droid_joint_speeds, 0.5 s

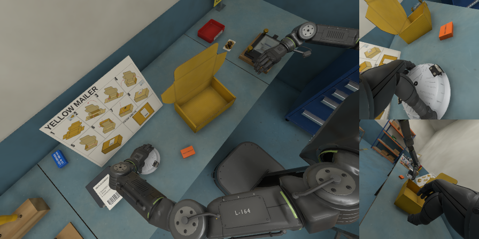R joints 11 66 -23 118 116 -50 -62, 399 -176 166, 9 43 -90, 19 88 44, 50, tips 12 8 104, 18 70 105, 3 71 105, -10 70 103, -23 73 92. L joints 55 61 -77 48 130 -65 -98, 495 467 21, 0 0 -100, -40 92 0, 81, tips 13 19 98, 18 -98 99, 3 -99 101, -11 -95 99, -23 -88 85. Torso joints 734. Base. Camera 287 425 800, 29 -24 -93, -69 -72 -3

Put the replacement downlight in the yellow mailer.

[0.01, 0.00, 0.00, 0.00, 0.00, 0.00, 0.00, 0.39, 0.000, 0.000, 0.000, 0.000, 0.000, 0.000, 0.000, 0.000, 0.000, 0.000, 0.000, 0.000, 0.000, 0.000, 0.000, 0.30, 0.24, -0.10, 0.78, -0.22, 0.07, 0.54, 0.00, -0.002, -0.009, 0.003, -0.001, 0.005, 0.001, 0.000, 0.002, 0.000, 0.002, 0.002, 0.001, 0.000, 0.000, 0.000, -0.001, 0.000, 0.000, 0.000]
